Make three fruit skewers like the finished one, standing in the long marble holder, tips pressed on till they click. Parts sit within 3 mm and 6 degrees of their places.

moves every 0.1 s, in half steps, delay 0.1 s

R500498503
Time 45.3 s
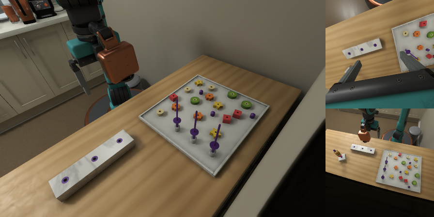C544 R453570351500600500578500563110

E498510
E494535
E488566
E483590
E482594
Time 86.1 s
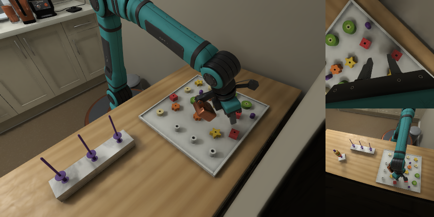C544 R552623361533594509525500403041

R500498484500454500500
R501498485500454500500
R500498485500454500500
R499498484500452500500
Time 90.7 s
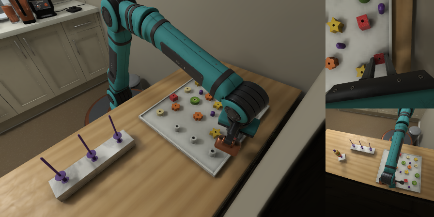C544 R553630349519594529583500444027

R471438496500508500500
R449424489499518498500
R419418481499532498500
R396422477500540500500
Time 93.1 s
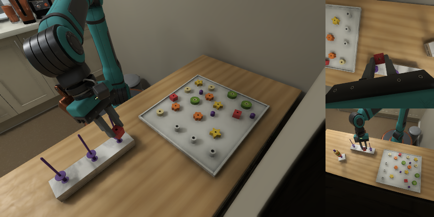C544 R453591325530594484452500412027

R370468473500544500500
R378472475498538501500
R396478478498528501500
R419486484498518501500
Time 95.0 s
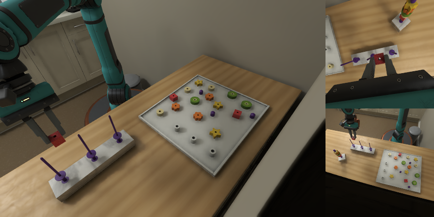C544 R422586318524594475428500430027

R473498476
R456500460
R448502453
R457508461
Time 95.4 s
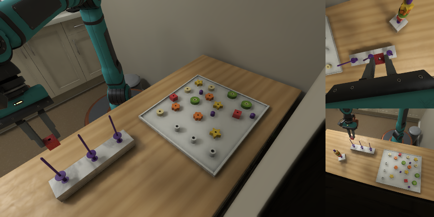C544 R418586315524594475428500430027

R471514475
R487518490
R496522499
R499528501
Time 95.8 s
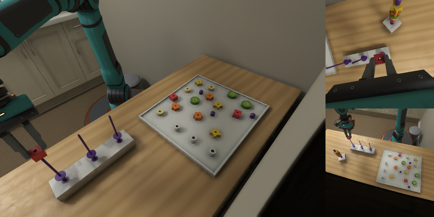C544 R413589309524594475428500430027

R500536503
R500552503
R500570503
R500584503
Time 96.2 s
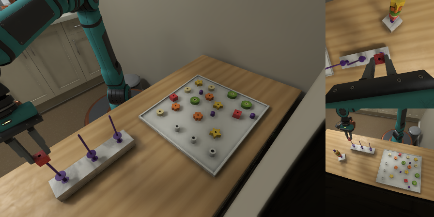C544 R412596309524594475428500430027

R500586503
R500578503
R500562503
R500544503
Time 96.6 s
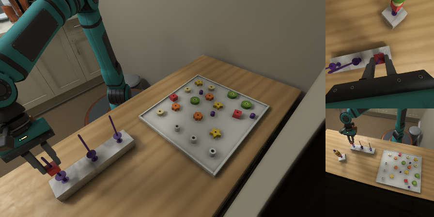C544 R413610309524594475428500430027

R500526503
R500512503
hold
hold
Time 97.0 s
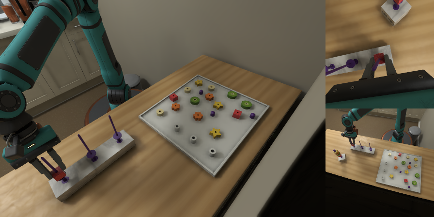C544 R412615309524594475428500430027

hold
R500498503500500500512
hold
hold
hold
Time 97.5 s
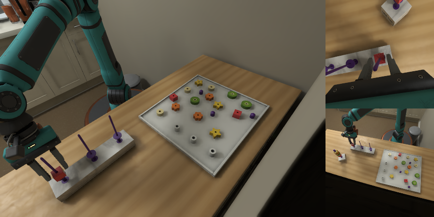C544 R412616309524594475428500430039

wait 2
R499480504
R497460506
R496430507
R496406510
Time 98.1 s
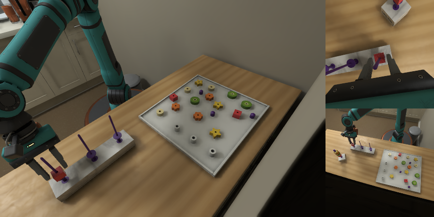C544 R412612309524594475428500430039

R497386514500492500500
R506374520500484500500
R528386528500478500500
R556410535500476500500
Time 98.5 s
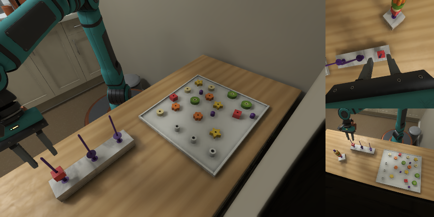C544 R412594311525594477432500427039

R588448544500470500500
R612482552500466500503
R626508555500462500500
R632520557500458500500
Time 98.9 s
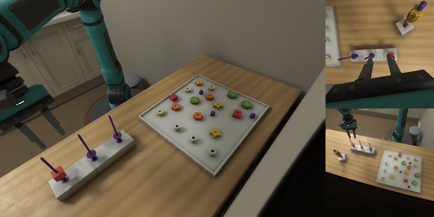C544 R427586318528594481445500416042

R633526559500456500500
R633530558501454497500
R634532557501452497500
R635530556501450497500
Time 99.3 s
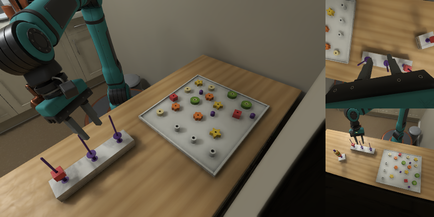C544 R449591327532594489468500405042

R634530555500450500500
R632530556500450500500
R630530555500450498500
R629530556500450498500
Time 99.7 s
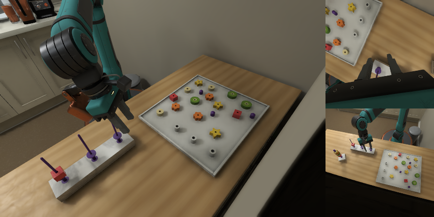C544 R471596336533594498496500400042

R628530555500450498500
R631530554500450498500
R632528554500450498500
R632530554500450498500
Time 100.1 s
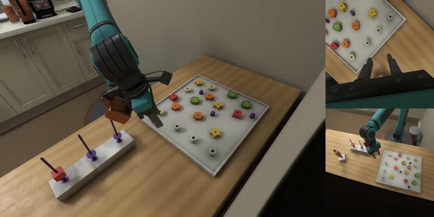C544 R492601345533594508524500403042

R632530555501450498500
R632530557501450498500
R635530556501452498500
R635532557500454500500
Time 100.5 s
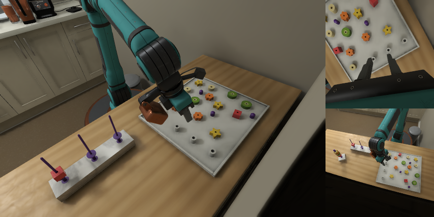C544 R514606353529594517551500414042

R636532555500456500500
R635532556501458498500
R633534556501460498500
R632534556501462499500
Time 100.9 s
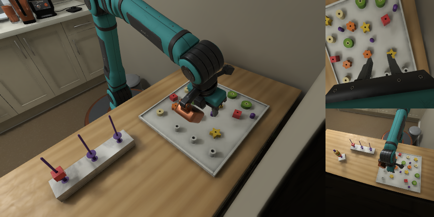C544 R536612362524594524571500429042

R626536552501466499500
R615538547502472499500
R592536538502480499500
R569532529500488497500
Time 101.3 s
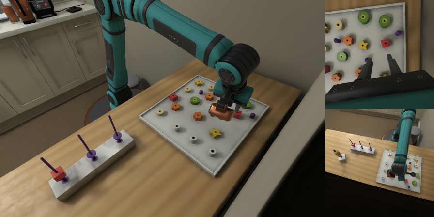C544 R556618371519594528583501444042

R543524518501494497500
R523518509
R509510504
R502504503500500500500
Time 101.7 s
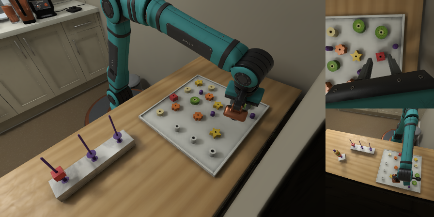C544 R564622374518594529585500447042

hold
R498498501
hold
hold
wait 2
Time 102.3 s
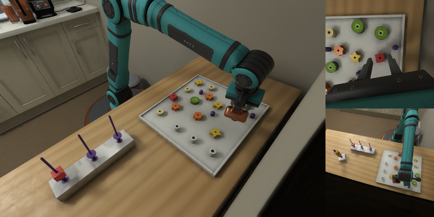C544 R564623374518594529585500447042

hold
R494496499
hold
hold
R497498499
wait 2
R498510501
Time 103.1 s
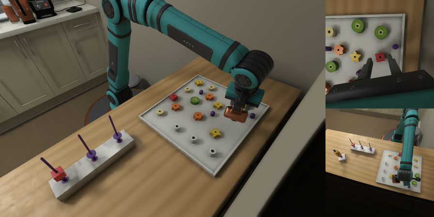C544 R564623373518594529585500447042

R498524504
R498538504
R498542501
R498534501
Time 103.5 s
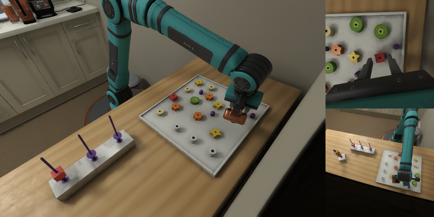C544 R564627374518594529585500447042

R498522501
R498510501
hold
hold
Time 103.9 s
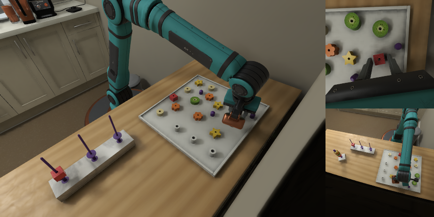C544 R564631374518594529585500447042

R497498499500500500497
hold
R498498501500500500497
R498498501
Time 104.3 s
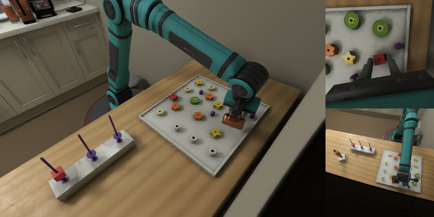C544 R564632374518594529585500447036

R498498501500500500497
hold
R498498501500500500497
hold
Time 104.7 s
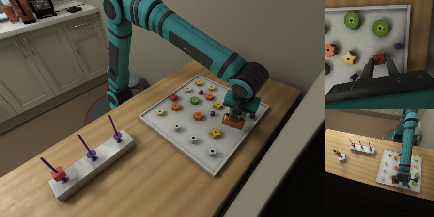C544 R564632374518594529585500447030

R498498501499500498497
hold
R498496501500500500497
hold
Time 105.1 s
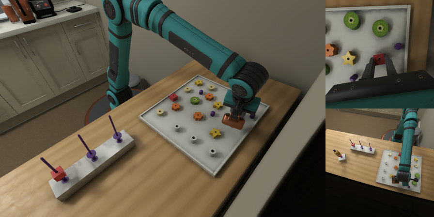C544 R564632374518594529585500447027

hold
hold
R489484497
R478470495500502500500
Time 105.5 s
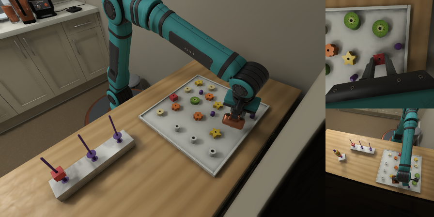C544 R564632374518594529585500447026

R452452487499512498500
R428444479499522498500
R401440471499534498500
R386440465500542500500
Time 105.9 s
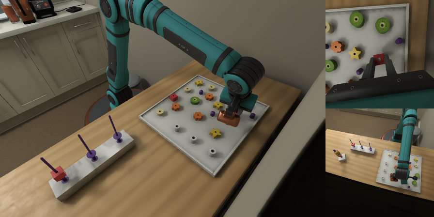C544 R556625371520594528581500441026

R379444464500546500500
R381448464500548500500
R384454466500550500500
R388458467499550502500
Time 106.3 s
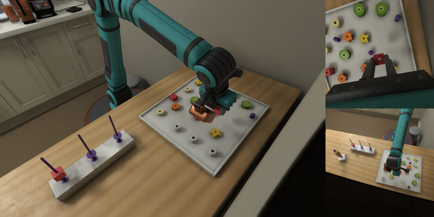C544 R537616365527594521563500422026

R393462470499550502500
R398462471499550502500
R400464471499550502500
R401464471500550500500
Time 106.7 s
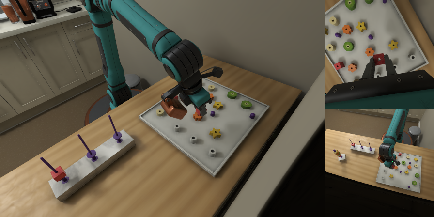C544 R519610360532594513537500407026

R402466471500550500500
R402464472500550500500
R404464472500550502500
R403464471500550502500
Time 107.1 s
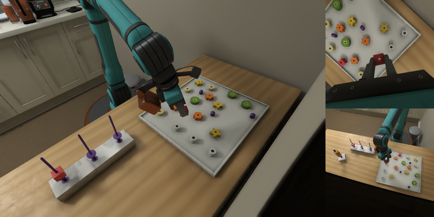C544 R503604355535594503509500400026

R403464472500550502500
R402464471500550502500
R399464471500550500500
R396462470498550500500
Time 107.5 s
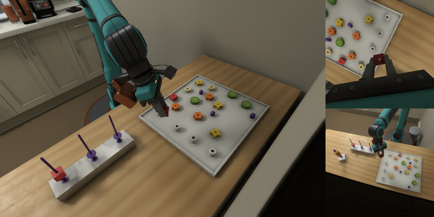C544 R487599350534594494480500402026

R392462470498550500500
R389460468499550503500
R384460467501550502500
R380460463501548502500
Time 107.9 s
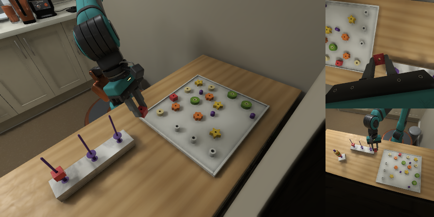C544 R469593344531594484453500412026

R378462464500546500500
R383468466498540501500
R398478473498530501500
R419488477498518501500
